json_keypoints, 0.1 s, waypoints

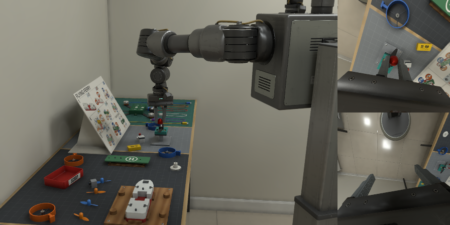R 369 -116 475, 0 0 -100, 0 100 0, 110. L 604 365 121, 0 1 -100, 10 99 1, 24. Camera -937 757 619, 92 -26 -28, -27 -96 0
{"right": {"points": [369.5, -116.3, 594.6, 369.3, -181.2, 474.6, 369.3, -51.2, 474.7]}, "left": {"points": [603.5, 364.3, 240.7, 605.9, 386.8, 120.8, 601.4, 343.4, 120.5]}}

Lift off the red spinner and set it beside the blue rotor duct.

{"right": {"points": [369.1, -115.0, 595.2, 369.0, -180.0, 475.2, 369.0, -50.0, 475.2]}, "left": {"points": [581.7, 373.9, 229.2, 585.0, 389.4, 109.2, 577.9, 358.4, 109.2]}}
